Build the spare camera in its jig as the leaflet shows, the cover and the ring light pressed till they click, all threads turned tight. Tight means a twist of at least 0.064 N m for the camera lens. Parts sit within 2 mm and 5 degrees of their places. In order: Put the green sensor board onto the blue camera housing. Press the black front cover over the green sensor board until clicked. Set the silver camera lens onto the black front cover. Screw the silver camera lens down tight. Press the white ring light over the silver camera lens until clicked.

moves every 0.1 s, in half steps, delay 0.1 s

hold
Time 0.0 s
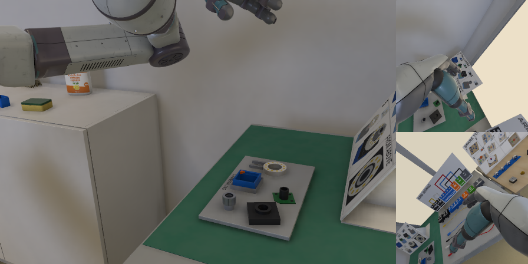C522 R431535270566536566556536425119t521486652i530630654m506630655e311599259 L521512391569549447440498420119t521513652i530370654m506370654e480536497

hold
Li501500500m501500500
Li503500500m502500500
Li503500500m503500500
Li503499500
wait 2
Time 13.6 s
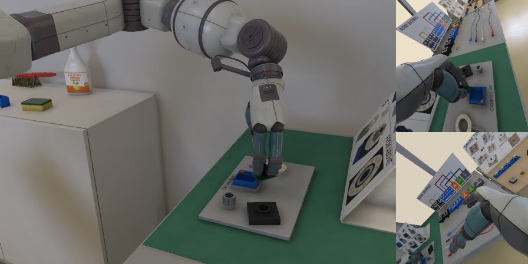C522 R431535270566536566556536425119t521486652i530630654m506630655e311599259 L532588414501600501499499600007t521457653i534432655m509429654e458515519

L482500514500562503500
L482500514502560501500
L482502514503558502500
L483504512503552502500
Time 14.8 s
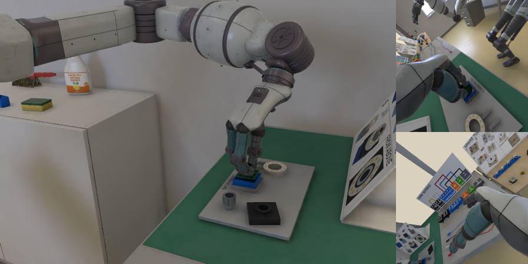C522 R431535270566536566556536425119t521486652i530630654m506630655e311599259 L525590420500600501567499574007t521458653i534431654m509429654e468523511

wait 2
L499500502
L500500503
L501502506
L500506503
L499510502
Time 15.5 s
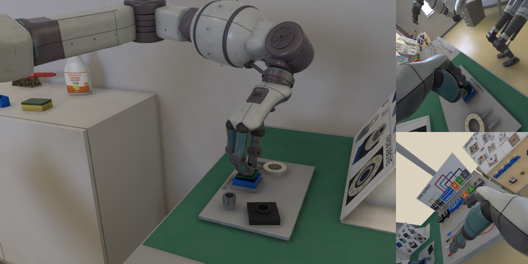C522 R431535270566536566556536425119t521486652i530630654m506630655e311599259 L525590420500600501567499574007t521458653i534431654m509429654e467523511

L500512500
L500512500
L500512500
L500510500
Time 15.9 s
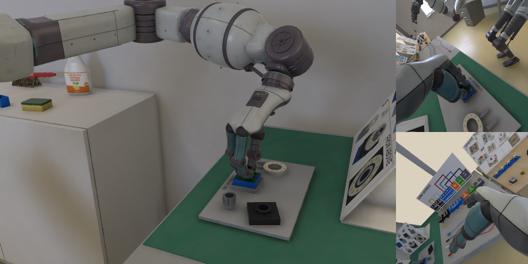C522 R431535270566536566556536425119t521486652i530630654m506630655e311599259 L525592420500600501567499574007t521457653i534431655m509429654e467523511

L500498500t502490497i498507498m499505498
L502498501
hold
Lm500505498
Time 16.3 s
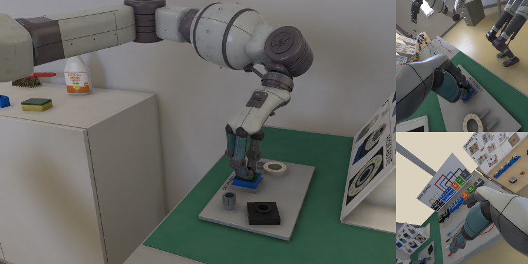C522 R431535270566536566556536425119t521486652i530630654m506630655e311599259 L525592420500600501567499574007t521457653i534431655m508429655e467523511

Li498508497
hold
Lt501493498i499505498m500503499
Lt500498500i500501500m500501500
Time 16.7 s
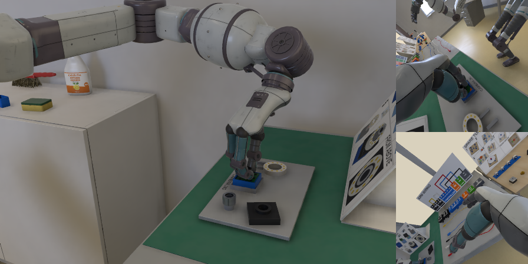C522 R431535270566536566556536425119t521486652i530630654m506630655e311599259 L525593420500600501567499574007t521457653i534431655m509429655e468523511

Lt500501500i500499500m500499500
Li500499500
Li500499500m500499500
Lt500501500i500499500m500499500
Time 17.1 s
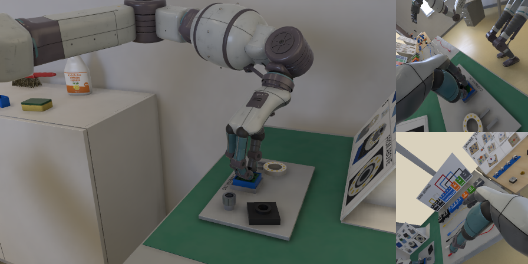C522 R431535270566536566556536425119t521486652i530630654m506630655e311599259 L525593420500600501567499574010t521459653i534430655m509427655e468523511

Lt500503500i500496500m500496500
Lt501507500i500488500m500491499
Lt501510500i499486499m500489499
Lt500511500i500487500m500489500
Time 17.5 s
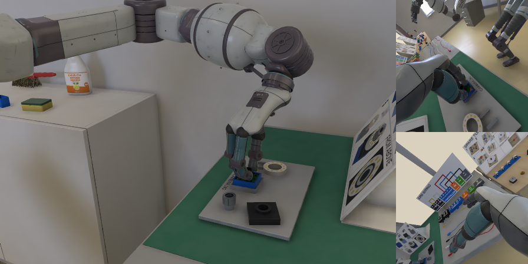C522 R431535270566536566556536425119t521486652i530630654m506630655e311599259 L525593420500600501567499574018t521462653i534425655m509423655e467523511

Lt500511500i500490500m500490501
Lt500511500i500490500m500490500
Lt500511500i500490500m500490500
Lt500512500i500489500m500489500
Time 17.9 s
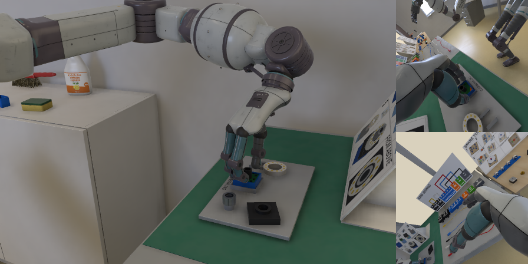C522 R431535270566536566556536425119t521486652i530630654m506630655e311599259 L525593420500600501567499574049t521477653i534408655m509408654e467523511

Lt500507500i500493500
Lt500503500
hold
hold
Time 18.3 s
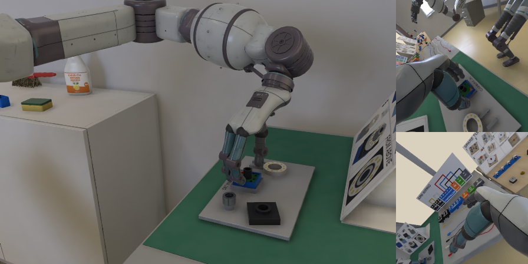C522 R431535270566536566556536425119t521486652i530630654m506630655e311599259 L525593420500600501567499574066t521485653i534399655m509399655e467523511

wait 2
L500496500
L500488500
L500480500500496500500
L500478500499488502500
L503482500499480502500
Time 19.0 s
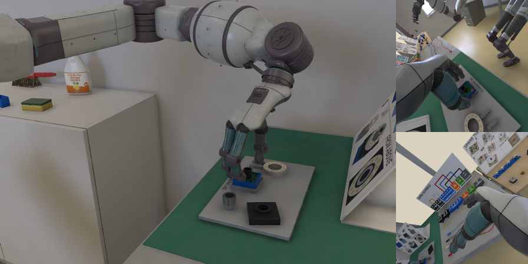C522 R431535270566536566556536425119t521486652i530630654m506630655e311599259 L525589420500600501564499577066t521485653i534399655m509399655e467522512

L503486500500474500500
L503492500500472500500
L503496500498476499500
L503498500498480499500
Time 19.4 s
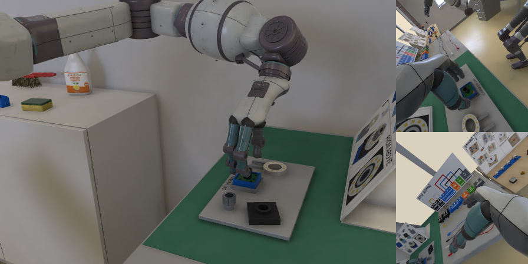C522 R431535270566536566556536425119t521486652i530630654m506630655e311599259 L526587420499600501550500587066t521485653i534399655m509399655e463520515

L501498498500486500500
L500500500500492500500
hold
hold
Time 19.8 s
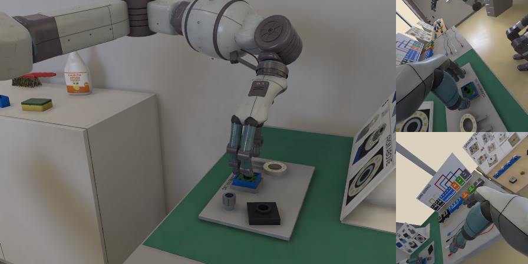C522 R431535270566536566556536425119t521486652i530630654m506630655e311599259 L526587420500600501544499590066t521485653i534399655m509399655e462519516

hold
L502500491500496500500
L503500482500492500500
L507500465500486500500
L507500450500480500500
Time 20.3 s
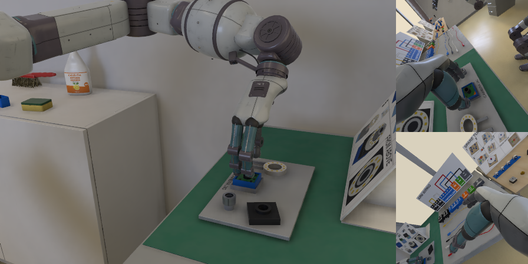C522 R431535270566536566556536425119t521486652i530630654m506630655e311599259 L526587418500600501541500591066t521485653i534399655m509399655e462519516

L511500433500474497500
L511500423500468497500
L513500420498466499500
L512502424498468499500
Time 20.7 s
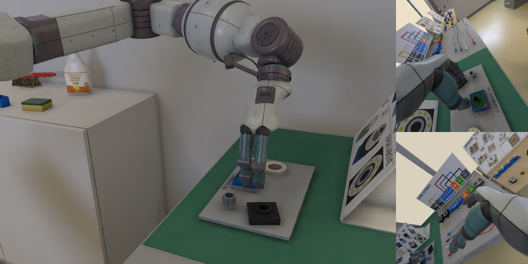C522 R431535270566536566556536425119t521486652i530630654m506630655e311599259 L528587406500600501525499597066t521485653i534399655m509399655e466520513

L510510437498474499500
L506516452498482499500
L503522472498490499500
L501520488
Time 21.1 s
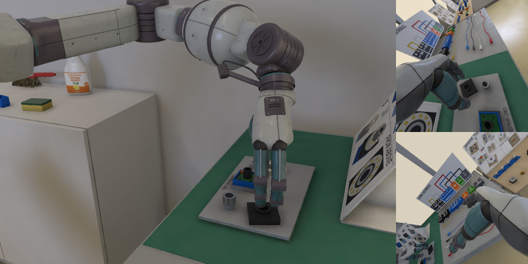C522 R431535270566536566556536425119t521486652i530630654m506630655e311599259 L530589394500600501507499600066t521485653i534399655m509399655e470523508

L501512498498498499500
hold
hold
hold
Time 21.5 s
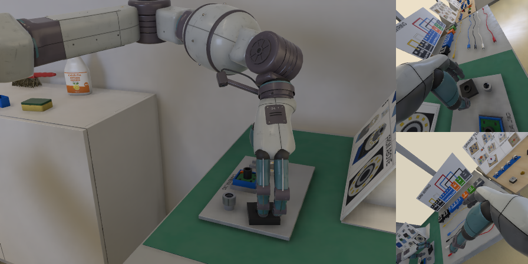C522 R431535270566536566556536425119t521486652i530630654m506630655e311599259 L530592392500600501505499600066t521485653i534399655m509399655e471523508

hold
L497504498
L495508496
L494510495
L495510496
L497512498
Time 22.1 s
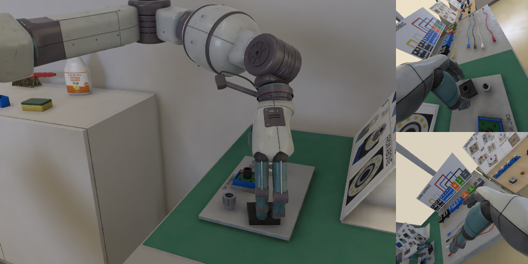C522 R431535270566536566556536425119t521486652i530630654m506630655e311599259 L530593391500600500505500600066t521485653i534399655m509399655e471523508

L498514499
L498512499
L498512499
L498512499
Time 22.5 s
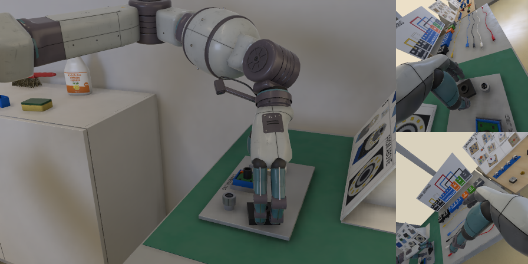C522 R431535270566536566556536425119t521486652i530630654m506630655e311599259 L529595391500600501505499600066t521485653i534399655m509399655e471523507

L500512500
L500512500
L500512500
L498512499
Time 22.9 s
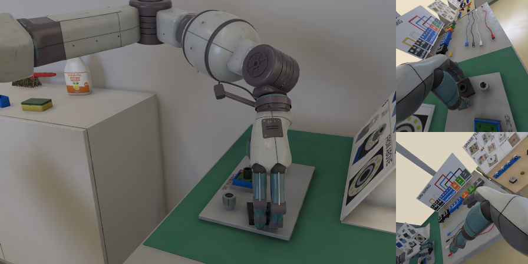C522 R431535270566536566556536425119t521486652i530630654m506630655e311599259 L529598391500600500505500600066t521485653i534399655m509399655e471524507

L500512500
L500500500
Lm501500500
hold
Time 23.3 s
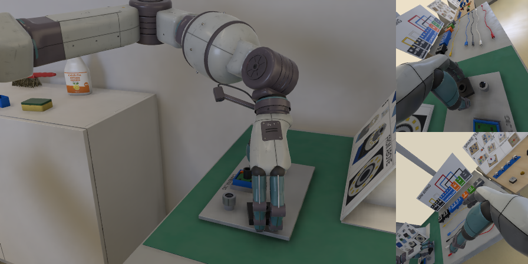C522 R431535270566536566556536425119t521486652i530630654m506630655e311599259 L529598391500600501505499600066t521485653i534399655m509399655e472524507

hold
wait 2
Lt500497500i500503500m500503500
Lt500495500i500505500m500505500
Li500505500
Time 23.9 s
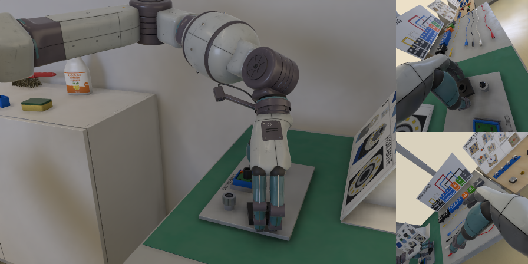C522 R431535270566536566556536425119t521486652i530630654m506630655e311599259 L529599391500600500505500600064t521484653i534401655m510400654e472524507

Lt500495500i500505500m500505500
Lt500496500i500505500m500505500
Lt500496500i500505500m500505500
Lt500501500i500506500m500505500
